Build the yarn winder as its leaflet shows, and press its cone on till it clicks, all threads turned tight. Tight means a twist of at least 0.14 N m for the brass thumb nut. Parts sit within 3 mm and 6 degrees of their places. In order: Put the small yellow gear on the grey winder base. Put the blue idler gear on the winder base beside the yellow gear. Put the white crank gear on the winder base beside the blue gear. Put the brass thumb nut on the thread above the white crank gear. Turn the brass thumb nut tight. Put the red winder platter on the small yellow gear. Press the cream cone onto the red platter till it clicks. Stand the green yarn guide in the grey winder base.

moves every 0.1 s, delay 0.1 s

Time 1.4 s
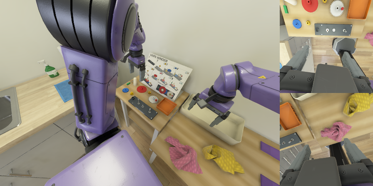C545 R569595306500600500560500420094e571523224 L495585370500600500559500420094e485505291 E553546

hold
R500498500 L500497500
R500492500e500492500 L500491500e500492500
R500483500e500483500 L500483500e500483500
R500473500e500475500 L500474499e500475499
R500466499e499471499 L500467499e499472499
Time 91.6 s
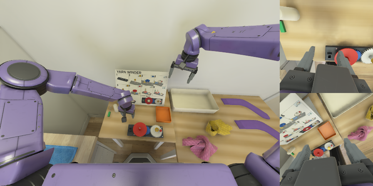C551 R556594350500600500591500458094e591519276 L479654321500600500598500478062e415548302 E500552

L444494547501497500500
L445497549501495501500
L451504545500493501500
L460515537500493501500
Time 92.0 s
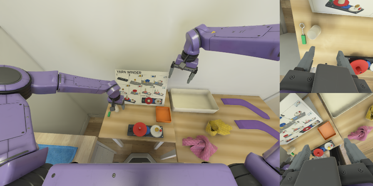C551 R556594350500600500591500458094e591519276 L459652339500600501598500482062e404549298 E500552

L473518525500494501500
L485514513
hold
L498502501
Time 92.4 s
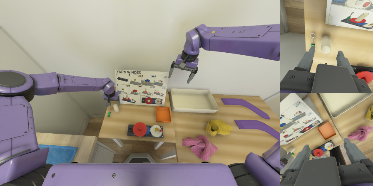C551 R556594350500600500591500458094e591519276 L450657347499600501599501488062e402553298 E500552

L500500500501500500500
L500500500
hold
L500501500500500500496
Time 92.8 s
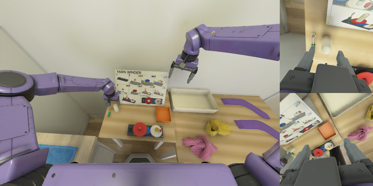C551 R555594350500600500591500458094e591519276 L450657347499600501599501488062e402554298 E500552

L500507500
L500515500500500500496
L501521500
L501524500500500499496e507511507
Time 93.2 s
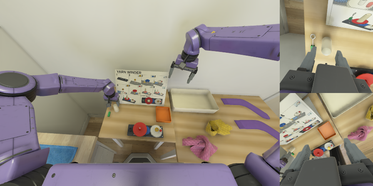C551 R555594350500600500591500458094e591519276 L450660347499600501599501488054e402555299 E500552

L501523500e506511506
L500522500
L500515500501500500500
L500509499
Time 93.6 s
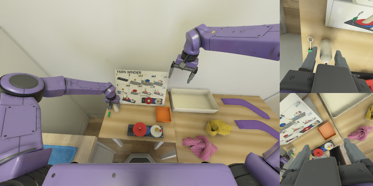C551 R555594350500600500591500458094e591519276 L450667347500600501599500488050e404558301 E500552

L500503500
hold
hold
L500500500500500500460
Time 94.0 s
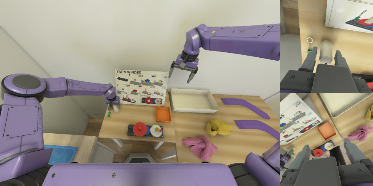C551 R555593350500600500591500458094e591519276 L450669347500600502599501488050e404559301 E500552

L500500500500500500460
L500500500500500500465
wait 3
L508488493
L516475486
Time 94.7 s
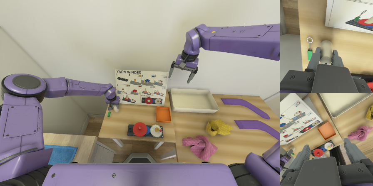C551 R555593350500600500591500458094e591519276 L450669347500600502599501488033e404559301 E500552

L530467475
L539466467
L546468460
L549470458499500500500
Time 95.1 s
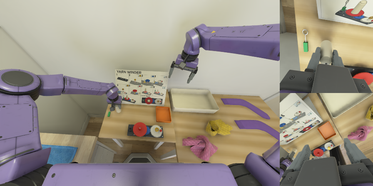C551 R556593350500600500591500458094e591519276 L458660341500600503599501488033e405553300 E500552

L549472456
L549473455
L549475455
L550478454
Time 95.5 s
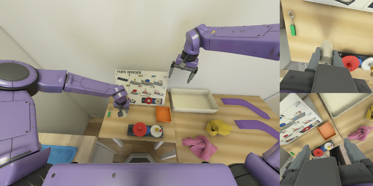C551 R555594350500600500591500458094e591519276 L473651327500600502599501488033e411546300 E500552

L551486453
L551495454
L545506459
L537514466
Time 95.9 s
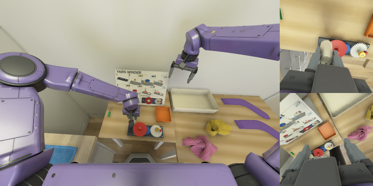C551 R555593350500600500591500458094e591519276 L490645312499600502599501488033e422542302 E500552

L523513478
L512508488
hold
hold
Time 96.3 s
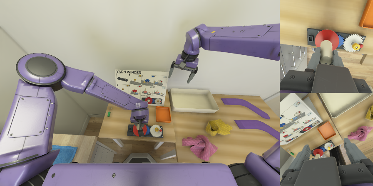C551 R555594350500600500591500458094e590519276 L499649303499600502599501488033e431545304 E500552

hold
hold
L500501501
L500503501501501500500
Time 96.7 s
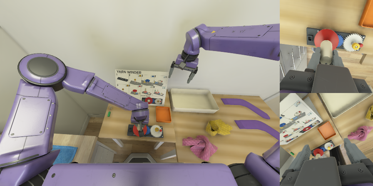C551 R556593350500600500591500458094e591519276 L499649303500600502599500488033e432545305 E500552

L500505501
L500506501
L500506500
L500507500
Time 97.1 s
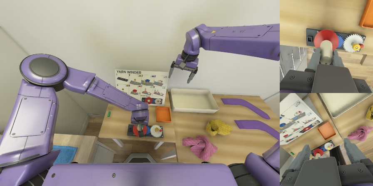C551 R555593350500600500591500458094e591519276 L499651303500600502599501487033e432545305 E500552

L500507500
L500507500
L500507500
L500507500
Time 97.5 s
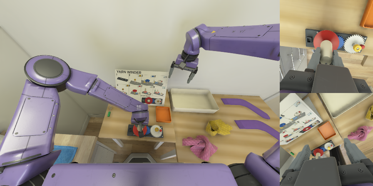C551 R555593350500600500591500458094e591519276 L499653303500600502599501487033e433547305 E500552

L500507500
L500507500
L500507500
L500507500
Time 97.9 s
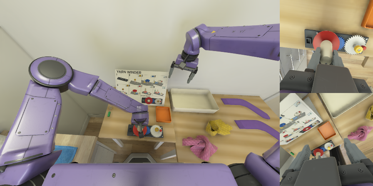C551 R555593350500600500591500458094e591519276 L499655303500600502599501487033e434548306 E500552

L500507500
L500506500
L499506499
L500500500
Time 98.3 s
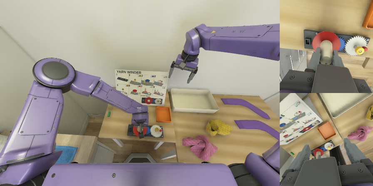C551 R555593350500600500591500458094e591519276 L500657304500600502599501487033e435549307 E500552

hold
L500500500
hold
hold
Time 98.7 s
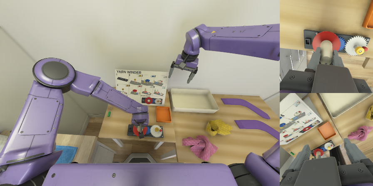C551 R555594350500600500591500458094e591519276 L499657303500600502599501487033e435549306 E500552

hold
L499503499
L499506500
L499508500
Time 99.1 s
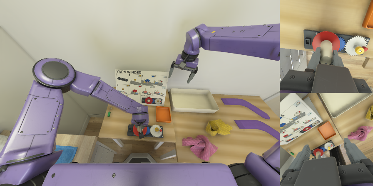C551 R555593350500600500591500458094e591519276 L499657303500600503599501487033e435549307 E500552

L499510500
L499511500
L499512500
hold
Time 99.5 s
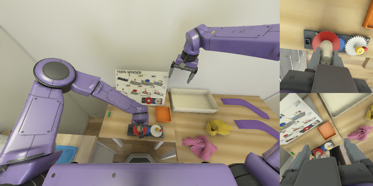C551 R556593350500600500591500458094e591519277 L500657304500600503599501487033e435549307 E500552

hold
L500507500
L500504500
L500502500
L500500500
hold
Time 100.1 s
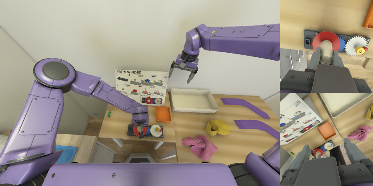C551 R556593350500600500591500458094e591519276 L500657304500600503599501487033e435549307 E500552

hold
hold
L500500500500499500512
hold
hold
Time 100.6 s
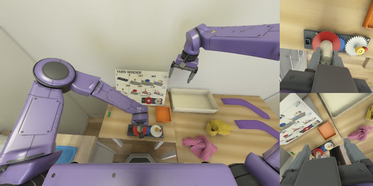C551 R555593350500600500591500458094e591519276 L499657303500600503599501487039e435549307 E500552

hold
L500491501501498500500
L500475503502493500500
L499461508504484500500
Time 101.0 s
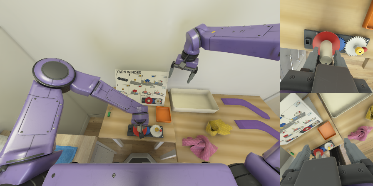C551 R555593350500600500591500458094e591519276 L499656304500600503599501489045e434549306 E500552

L497453514506472500500
L491455519507462501503
L485462521508457502500
L478473522508456503500
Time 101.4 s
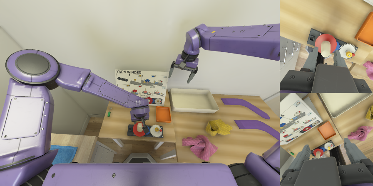C551 R555593350500600500591500458094e591519276 L498642308497600509598501520048e430541303 E500552

L472484522508455504500
L466493522508455505500
L461500521507455506500
L458504519507455507500
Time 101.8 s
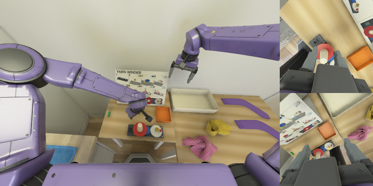C551 R555593350500600500591500458094e591519276 L489637315487598514576501565048e427536300 E500552

L456506517506455508500e496498498
L456506515505455508500e496499499
L456504513503455509500
L456503510502455509500
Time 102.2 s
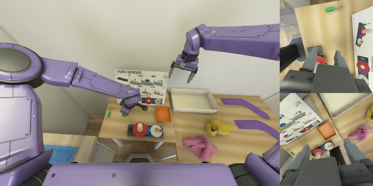C551 R555593350500600500591500458094e591519276 L475638321473596510534500594048e425536299 E500552

L455502507501455509500
L454502507500455509500
L453503509499455509500
L452506514497456509500
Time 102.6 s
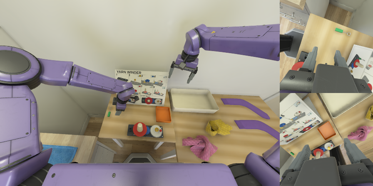C551 R555594350500600500591500458094e591519276 L460639324463593494484500599048e421537299 E500552

L451509519496456509500
L452513525495456508500
L454519529495456508500
L459527528494456507500
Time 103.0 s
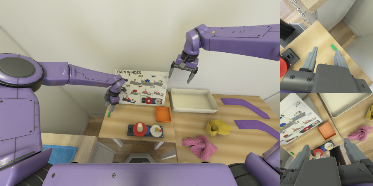C551 R555594350500600500591500458094e591519276 L445642330463588470438501579048e416542300 E500552

L468537523493456506500
L479548516493456505500
L489556510492456504500
L496560505493460503500
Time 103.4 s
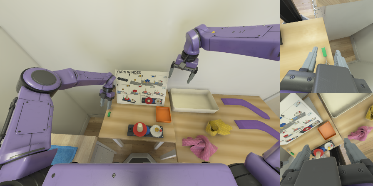C551 R556594350500600500591500458094e591519276 L435654338478583448408500539048e416557305 E500552

L501557501494468502500
L504545499497479501500
L504528499499489500500
hold
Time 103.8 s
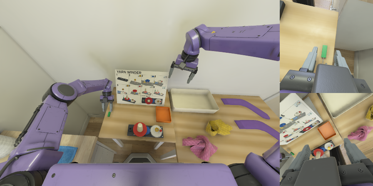C551 R556594350500600500591500458094e591519276 L435672338496578438400499505048e419577308 E500552

L501504500
hold
L500500500500500500500
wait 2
L500505500500500500494
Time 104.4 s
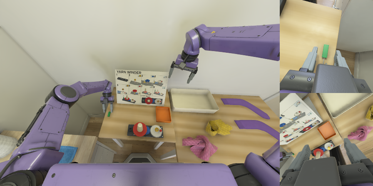C551 R555594350500600500591500458094e591519276 L435673338498578438400500503048e419580308 E500552

L501510500500500500488
L501515499
L501515500
L500511500
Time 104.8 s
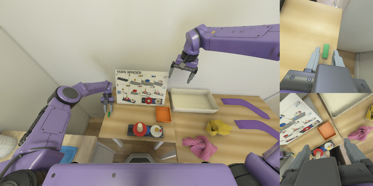C551 R555594350500600500591500458094e591519276 L435676338498578438400500503036e420582308 E500552

L500506500
L500502500501500500500
hold
hold
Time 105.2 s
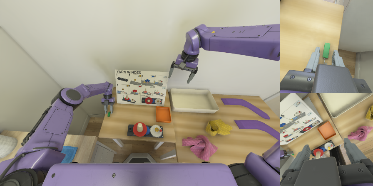C551 R555594350500600500591500458094e591519276 L435679338498578438400500503036e421585308 E500552

L500500500500500500464
hold
hold
hold
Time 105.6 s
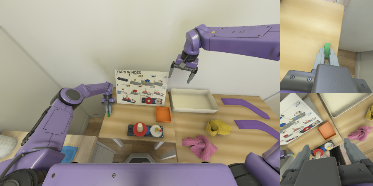C551 R555594350500600500591500458094e591519276 L435679338498579438400500503015e421584308 E500552

hold
hold
L499488498507507499500
L500476496514514499500
L506467491524523496500e459430488
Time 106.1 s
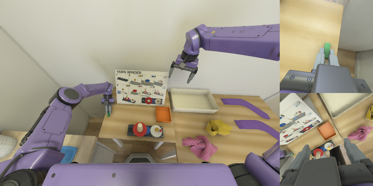C551 R555594350500600500591500458094e591519276 L435677338496580441400500506015e420583307 E500552

L516466485529528494500
L531474478531531490500
L544483472531531487500
L553493469530531484500
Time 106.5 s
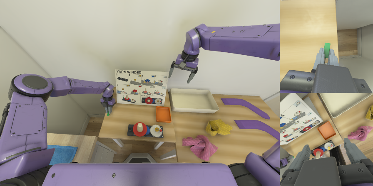C551 R556593350500600500591500458094e591519276 L440668334488595472407499536015e407561303 E500552

L556497468529532481500
L554497468527533478500
L550496469524534476500
L544493471521535474500
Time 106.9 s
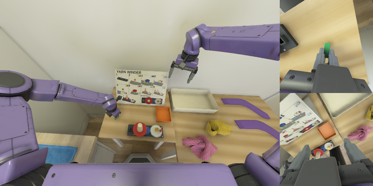C551 R555593350500600500591500458094e591519276 L457666324504600506425499567015e400553297 E500552

L539492473519535473500
L536491473516536471500
L534492472513536470500
L532495471510536469500
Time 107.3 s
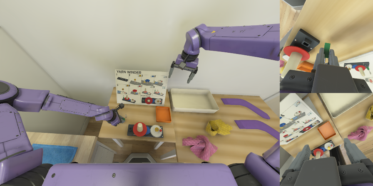C551 R555593350500600500591500458094e591519276 L469664317534592518453500588015e391556291 E500552

L530498471508535469500
L523503475505531471500e525496521
L516506481503527475500e528502524
L508506488501518483500e523505519
